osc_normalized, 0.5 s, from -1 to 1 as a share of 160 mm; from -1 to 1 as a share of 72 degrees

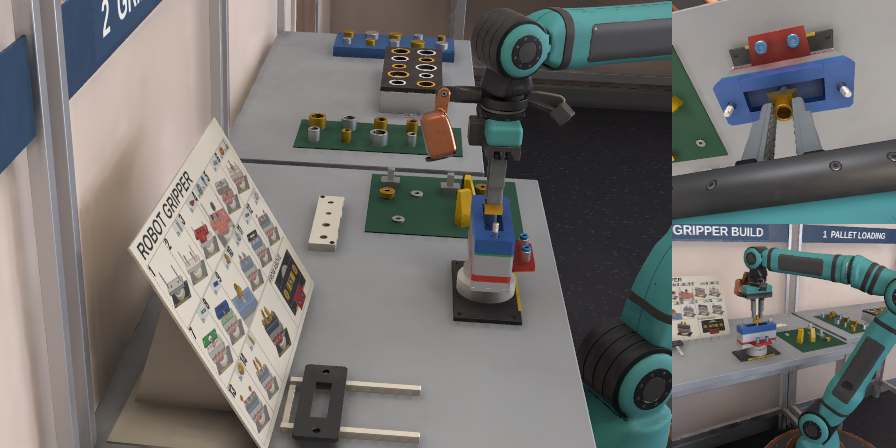R 352 101 165, 0 0 -100, 12 99 0, 18. Camera 729 1506 798, -9 -90 -43, -100 9 3

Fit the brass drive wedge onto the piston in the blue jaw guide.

[-0.004, -0.004, -0.067, -0.007, -0.002, 0.000, 1.00]
